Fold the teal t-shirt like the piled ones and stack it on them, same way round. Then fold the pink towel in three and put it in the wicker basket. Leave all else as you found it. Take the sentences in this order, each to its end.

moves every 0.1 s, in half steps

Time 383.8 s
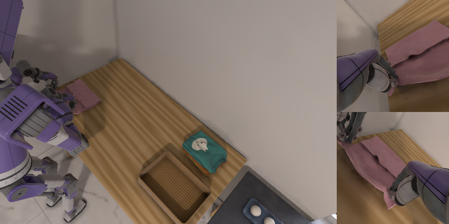C551 R381762457496600496548505587000t515544621i517560625m504557624r488553621e418736382 L350759489495600494440493420000t516456622i523444626m504446625r488451622e282729427

R516474516495500504500e510490524 L519478519494500506500
R517474520494500506500 L519480521494500506500
R520474523494500506500 L520482523494500506500
R522478524494500506500 L522486522494500506500
R522482524492500507500 L522492522494500506500
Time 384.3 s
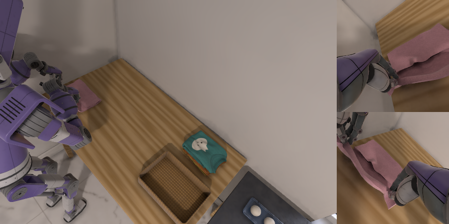C551 R386755462491599490548513587000t515544621i517560625m504557624r488553621e420733389 L355753495489599488441484421000t516456622i523444626m504446625r488451622e290729440

R524488524492500507500 L523496526494500506500
R525496526494500506500 L526500527494500506500
R526500529492500507500 L528502527492500507500
R526502529492500509500e523480526 L526504527492500507500
R526504529492500509500e536474528 L526506527494500506500
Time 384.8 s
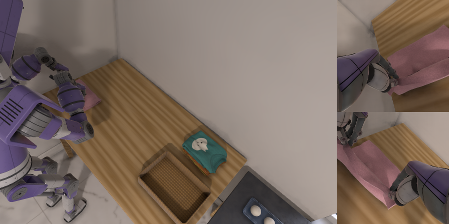C551 R392753469484597483547523585000t515544621i517559625m504556624r488553621e423729395 L361753502483597481442475423000t516456622i523444626m504446625r488451622e301728450

R529506531492500507500e538472528 L526506527492500507500
R528506529494500506500e533472525 L525506526492500507500
R525508526494500506500e532472521 L522508524494502506500
R522508522492500507500e529472520 L519508521496500506500
R522508522492500509500e526474521 L519510519496500506500
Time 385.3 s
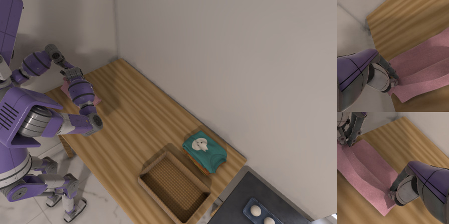C551 R399755476478594475545533583000t515544621i517559625m504556624r488553621e432721402 L368755508476594475444465425000t516456622i523444626m504446625r488451622e311725458

R519510521494500508500e520478517 L516512518496500506500
R516514518496500506500t504527486e513484513 L516514516495500504500
R516516516495500504500e505488509 L516516516495500504500
R515518514495500504500 L513518515495500504500
R513518515496500506500i503477491m501491496r500499500 L513518513497500503500
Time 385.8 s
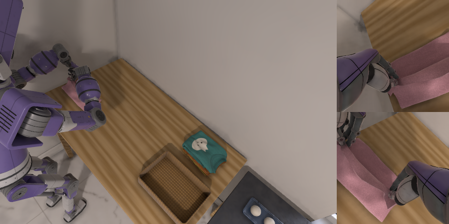C551 R404759481473591470543540581000t515544622i517560625m504557624r488553621e435717406 L372759513472591470445459427000t516456622i523444626m504446625r488451622e318723462

R511520513496500506500 L510520512497500505500
R510522512497500503500 L510518512497500505500
R510522512497500503500t502527485m500491496r500499500 L510518512497500503500
R512520511495502504500 L510520512497500503500
R509518510497500503500 L509518508497500503500
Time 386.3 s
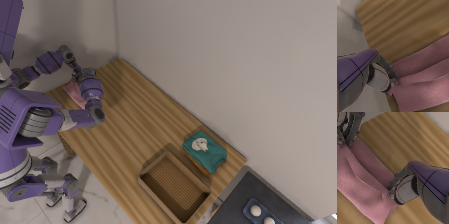C551 R406765484469589466541545579000t518545622i524557626m504555624r488551621e433716408 L374764516469589467447454428000t516456622i522444626m504446625r488451622e323721464

R504512505499500503500t502528485i495478490 L506510504
hold
Rm501491496
Rr500499500
Lt504472484i497523489
Rt500518491i495484493m500494497r500502500 Lt502481491i497517493m500506497r500497500
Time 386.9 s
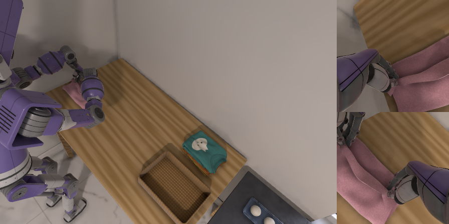C551 R407766484468588465541546579000t518545622i525557626m505555625r488551621e433716409 L375766516468588466447454429000t515456622i522444626m504446625r488451622e325720465

R500498500t498501499i497495498m500500499r500507500 Lt501498499i499505497m500499499r500492500
Rt498490502i497501499m500504500r500509500 Lt500509502i500498499m500495501
Rt498489503i498501500m500504501 Lt500511502i500498499m501495501r500492500
Rt499489502i498501500m500504501 Lt500511502i499498499m501496500
Rt500496501m500501501 Lt500505501i500499500m500499500
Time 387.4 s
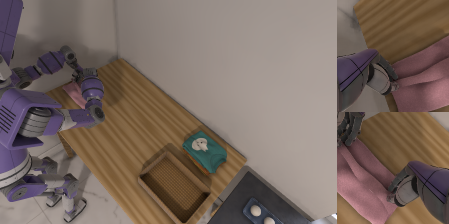C551 R407766484468588465541546579010t515534625i521559626m504559625r488560621e433716409 L375766516468588466447454429010t515466624i521441625m504440625r488441622e325720465

Lt500501500
Rt500499500i500503500m500502500r500503500 Lt500502500i500496500m500497500r500496500
Rt500496500i501505500m500505500r500505500 Lt500503500i500495500m500495500r500495500
Lm500496500
Rm500502500 L500498500
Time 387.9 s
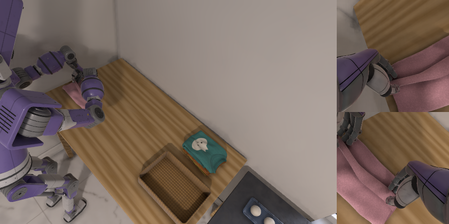C551 R407766484468588465541546579019t515530625i521563626m504564626r488564621e433716409 L375766516468588466447454429019t515470624i521436625m504436625r488436622e325720465

Ri500501500
hold
Rt500498500i500502500m500502500r500502500 Lt500503500i500497500m500497500r500497500
R500498500t500495500i500505500m500505500r500505500 Lt500505500i500495500m500495500r500495500
hold
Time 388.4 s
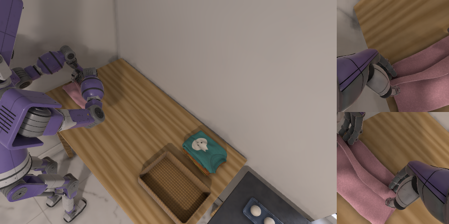C551 R407766484468588465541546579027t515526625i521568626m504568626r487568621e433716409 L375765516468588466447454429027t515474624i521432625m504432625r488431622e325720465

hold
hold
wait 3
R500492500504502494500 L500492500503500497500
R499484498510502491500 L499484498508500491500
R497480497513504487500 L496480495513500487500
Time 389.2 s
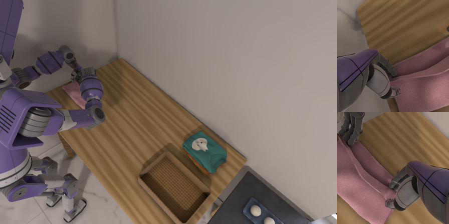C551 R407764485471590469543542580030t515524625i521569626m504569626r487570621e434716408 L375764516471590468446457428029t514475624i521431625m504431625r488430622e323721464

R496482495514504485500 L494482494515500487500
R495486491513506483500 L491486492515500487500
R492490488513508483500t500503500i500499500m500499500r500497500 L488490489514502485500t501498500i500502500m500502500r500503500
R485494480515510482500i500497500m500498500 L477492482515502482500t501495499m500501500
R478496471515514482500r500498500 L470494472517504482500t501490498i500504499m500502499r500502500
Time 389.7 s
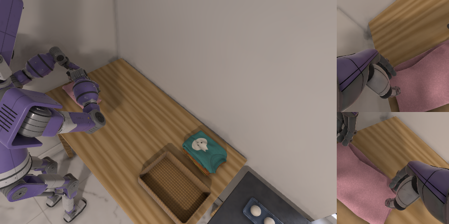C551 R405760482484597484554523581027t515526625i521568626m504568626r487568621e434720403 L372760514484597482440476423026t515473624i521432625m504432625r488432622e311726456

R477498467515514482500 L469498470518504484500t500499500i500501500m500501500
R476500470515512482500t500504500i500497500m500496500r500498500e493516483 L472500471516504484500t500496499i500503499m500502499r500504500
R479506475512512486500t500505499i500497499m500498499r500493500 L476508476514502485500t499502501i500500501m500501501r500503500
R483514478511512488500t501514496i499492498m500496498r500493500 L479516480513502487500t500499501i500503501m500504501r500505500
R484520478511510488500t500504500i500495500m500495500r500497500 L481520481512502490500t500499501i500503501r500504500
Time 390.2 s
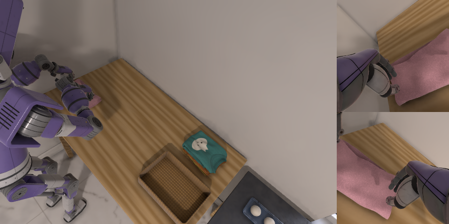C551 R400762475498600498566503575015t515534623i521562625m504564625r487561622e431725398 L365762507498600498436497423019t515469624i521435626m504435626r488437622e296730443

R486520481510508491500m500496501r500499500 L485520486508502491500t500496501i500506500m500506500
R493514490504504494500t500496502i500501501m500499501 L491514492504502494500t501492498i500506499m500503499r500502500
R497506497t501510497i500494498m500497499r500499500 Lt501484495i499510497m500506498
Rt500501500i500499500m500499500 Lt500501500i500501500m500501500
R500500500500500500500t500498500 Lt499506502i500497501
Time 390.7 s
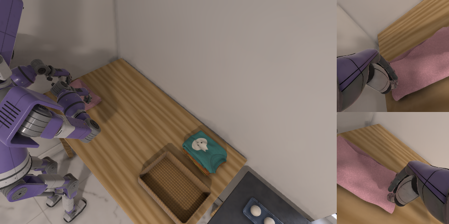C551 R398764473502600502568497573003t516540623i521557624m504559625r487560622e429727396 L364764505502600502435503424000t516458622i521445624m504442625r488440622e292731438

Rt499492501i500506501m500503500r500503500 L499500498t499511502i500493501m500496500r500497500
R497502499503498497500t500492501i500507501m500505500r500505500 L496502495503498497500t500509501i500493500m500494500r500494500
R497504497506496494500t500497500i500503500m500502500r500502500 L494504494507498496500t500503500i500498500m500498500r500498500
R496506495508496491500t500494500i500506500m500506500r500506500 L494506494508500493500t500506500i500495500m500495500r500495500
R494506496508496491500t500498500i500502500m500502500r500502500 L496508493510500491500t500502500i500498500m500498500r500498500
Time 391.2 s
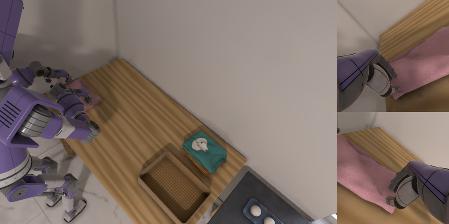C551 R398765472506600506566491574019t515530624i521564625m504564625r487564622e430727395 L363765504506600506436508424019t515470624i521436625m504436625r488436622e290731434

R494510496510494491500t500493500i500507500m500507500r500507500 L496514493510500491500t500507500i500492500m500492500r500493500
R494514496510494491500t500490500i500509500m500509500r500509500 L494516494510500491500t500510500i500490500m500490500r500490500
R497518497508496491500 L494518496510500493500
R497518497506498494500 L497516497508500493500t500505500
R499512498
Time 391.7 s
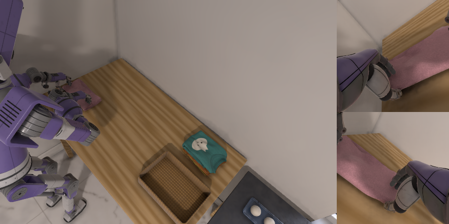C551 R397769471514598514562480576041t515519624i521575626m504575625r487575622e429729392 L362769503514598515437520425041t515481624i521425625m504425625r487424622e286731426

R500504500502500499500 L500502500
hold
hold
L500502500
R499504498 L499506498
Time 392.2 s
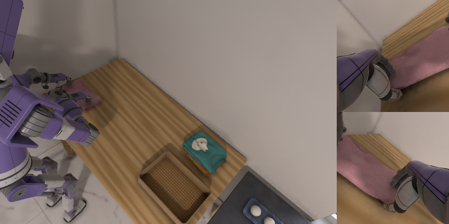C551 R397769471514598515562479576042t515518624i521575626m504575625r487575622e429729392 L362770503514598515437521425042t515482624i521425625m504425625r487424622e286731426

R499510498 L499510498
R497512499 L497512499
R497512499 L497512499
R499510498 L499508498
R500508500 L500506500
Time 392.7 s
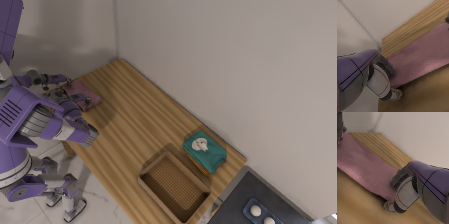C551 R396772471514598515562479576042t515518624i521575626m504575625r487575622e428730391 L361772503514598515437521425042t515482624i521425625m504424625r487424622e286732425

R500508500 L500506500
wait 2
R502506499t501499501
Rm499500500
Lm500501500
L500504500
Rt501498500
R502504499 Lt501501500
Li501501500
Rt501498500m501500500 Lm500501501
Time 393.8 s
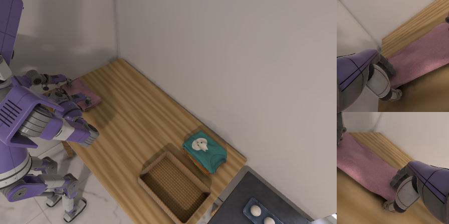C551 R397772471514598515562479576042t515519624i521575626m504575625r487575622e428730391 L361772503514598515437521425042t515482624i522425625m504425626r487424622e286732425

R500504500
hold
Lt501501501
Rt500501501i500498500m500498500r500498500 Lt500498500i500502500m500503499r500503500
R501506502t500504500i500497500m500499500r500494500 L503506501t500495500i499503500r500507500
R503506503t501513498i500492499m500496499r500494500 L503506503t501488498i499507499m500505499r500507500
R506506504t502524494i499486497m500493498r500495500 L503504503t502477494i499512497m500508498r500505500
R504502505t502524493i499485496m500492498r500496500 L503502503t502477493i500514497m500509498r500504500
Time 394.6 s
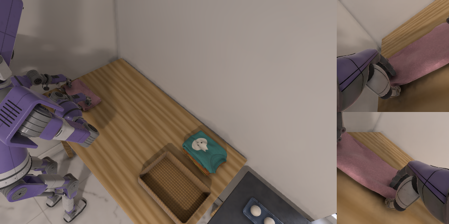C551 R397773472514598515562479576023t516531622i521568625m504571624r487569622e428730391 L362772504514598515437521425023t516469622i521432624m504430625r488431622e287732426

R503502503t503526490i499482495m500489498r500496500 L503502503t503473489i500517495m500511497r500504500
R503504503t502517493i500486496r500496500 L503504503t502482493i500513497m500510498r500504500
R504504505t501514495m500493499r500496500 L503504503t501487496r500504500
R504502505i500485496m500494499r500496500 L503504503i499512496m500508498r500505500
R503504503t500510497m500494499r500496500 L504506505t500489496i499512497r500505500
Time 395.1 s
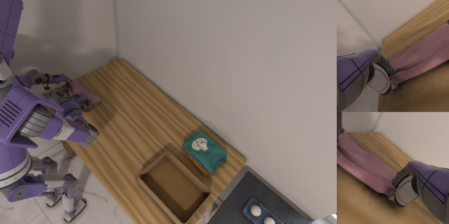C551 R398772473514598515562479576003t518545619i521563625m504563624r487563621e428729392 L363772504514598515437521425003t517456619i521439624m504438624r488438622e288732426

R506504504t500512495i500483495m500493498r500496500 L504506505t500490496m501508498r500504500
R506504504m500493498r500496500 L504504505r500503500
R506506504t500516493i499482493m500492497 Lt501485494i500514495m501508498r500502500
R504504505t500519491i499480492m500492497 L503506503t502480491i500517494m500510497r500502500
R504504505r500499500 L504506505t502479490i499518493m500510496
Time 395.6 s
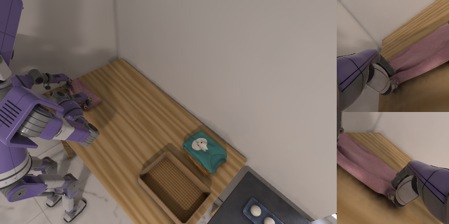C551 R398772473514598515562479576001t519545619i521562625m504560624r487558622e429729392 L363772505514598516437521425002t518457620i521440625m504440625r487443622e288732427

R506504506t500520490i499479492m501491497r500499500 L504506505t502478489i499519493m500511496r500502500
R506504506r500498500 L504504505t502477488i499519492r500502500
R506504504t500521490i498478492 L504504505m501511495
R506504504t500521489i499477491m500491497 L504506505t502476488i498520492m501512495r500502500
Rr500499500
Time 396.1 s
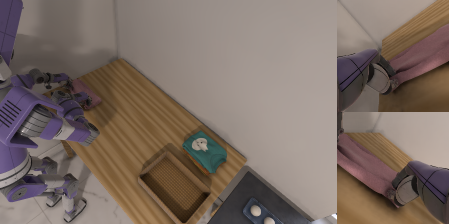C551 R399772474514598515562479576000t519545620i520562626m504559624r487556621e429729392 L364772506514598515437521425001t518457621i521440625m504441625r487445622e289732428

Rt501522489r500499500 L501504502
Ri499476490m501491496 Lt502475487i500521491m500512495r500501499
Rr500499500
Rm501490496 Lr500501500
Rr500499500
Rt500523488
Rr500499500
R501504502 L501504502
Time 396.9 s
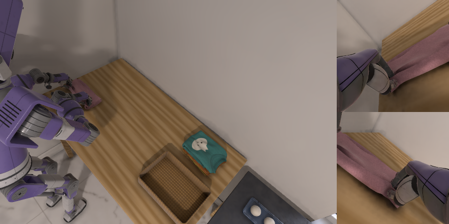C551 R399772474514598515562479576000t520545620i522562626m505559625r487554622e429729392 L364772506514598515437521425001t515457621i516441625m503441625r487447622e289732428

R503496503 L501496504
R504488505498500501500 L502488506499500503500
R506482506 L502482508497500503500
R504478507499500503500 L504478507
R506476506497500503500i498475490 L506478506498500501500
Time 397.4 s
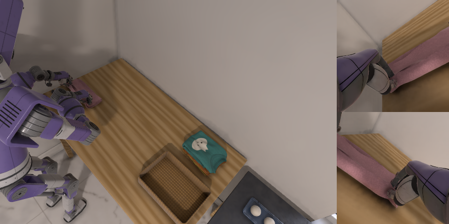C551 R400769475513598514562481576000t520545620i522563626m505559625r487554622e430728393 L365768507513598514437519425001t515457621i516441625m503441626r487447622e290732431

R507474508497500503500 L506476506497500503500
R507474508497500503500 L509476510497500503500
R510474512497500503500m500489495r500499500 L510474512497500503500
R513472513495500504500 L512472511495500504500
R513470513495500504500e512484517 L513470513496500506500
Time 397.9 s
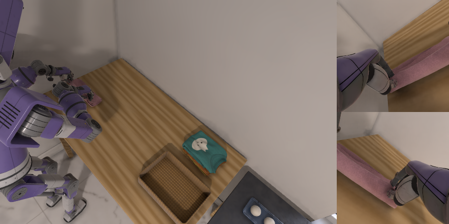C551 R403761478510599511563485577000t520545621i523562626m504558625r487553622e431726396 L367761510510599511436515424001t515457621i516441625m503442626r487447622e293731437

R513470513495500504500t499524487 L513472515496500506500
R513470513495500504500 L513472513495500504500
R511468513497500505500 L512470511495500504500
R510468512497500505500 L512468511497500503500t504474487
R509472510497500503500 L510470512497500503500
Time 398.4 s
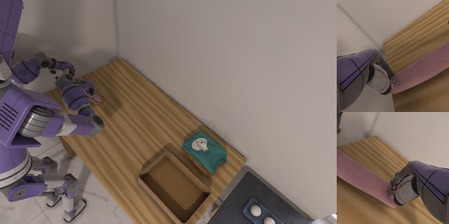C551 R406753481506600507563491577000t520545621i523562626m504558625r487553622e434722400 L371753513506600507436509424001t515457621i516441625m503442626r487447622e298729445

R509472510497500503500 L509472510497500503500i504521491m501512494r500501500
R507472508497500503500 L509474508497500503500i504522491m501513494
R507474508497500503500 L506476506497500503500
R506476506496500501500 L506478506497500503500t501473486r500501500
R506480506496500501500 L506480506m501510495
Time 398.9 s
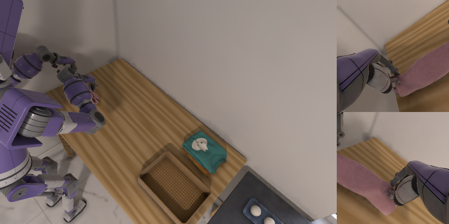C551 R408746483504600504563494577000t520545621i523562626m504558625r487553622e434719404 L373746515503600504436505424000t521456622i528442625m503447624r487448622e302727452

R504480507 L506480506498500501500m501508497r500501500
R504482505499500503500e507488510 L504482505496500501500t499473485i491521491r500501500
R503488501 L503490503
Lr500501500
Lt499472485i491521491m501507496r500501500
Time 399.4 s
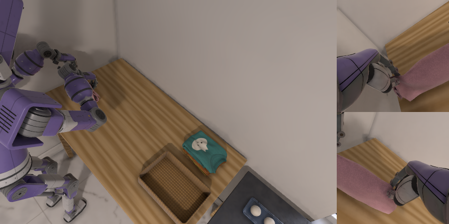C551 R408742484502600503563496577000t520545621i523562626m504558625r487553622e435717406 L374742516502600502436503423000t521456622i529442626m504449624r487450622e304726455

hold
Li491522491r500501500
Lm501508496
Lt500471484i492523490r500501500
hold
Li494524489m501509496r500501500
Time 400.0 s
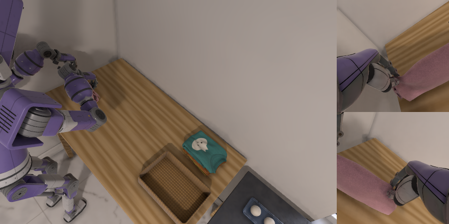C551 R409742484502600503563496577000t520545621i523562626m504558625r487553622e435717406 L374742516502600502436503424000t519456622i526442626m504449624r487451622e304726455

hold
hold
hold
hold
hold
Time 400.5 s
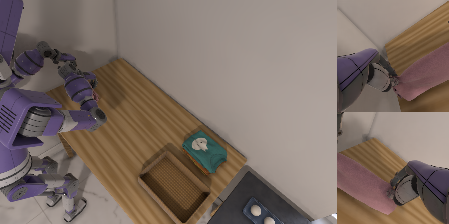C551 R409742484502600503563496577000t520545621i523562626m504558625r487553622e435717406 L374742516502600502436503424000t518456622i521441627m504450624r487452622e304726455

hold
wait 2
R500494500 L499494498
R502490499498500501500 L499488498501500502500
R502486499 L502484499
R502484499 L502484499
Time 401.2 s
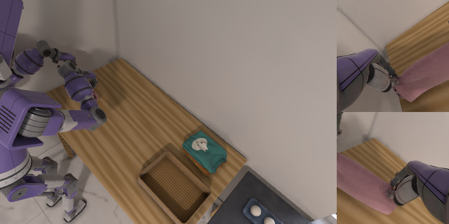C551 R409740484502600502563497578000t520545621i523562626m504558625r487553622e436716406 L374740516501600502436503424000t518456622i521441627m504450624r487452622e304725456

R502482499499500503500 L501482497498500501500
R501480497 L501480497
R501480497 L501480497499500503500
R499480498498500501500 L501480497
R501482497 L502482499498500501500
